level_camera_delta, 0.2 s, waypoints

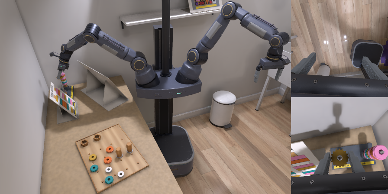R -685 717 1357, -49 87 -10, -21 0 98, 42. L 644 610 1001, 0 100 0, -100 0 -8, 110. Base. Camera 1730, -3 57 82, 100 5 0

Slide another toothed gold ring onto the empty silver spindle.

R500511498500499500490 L501500500500500500500 B500500500
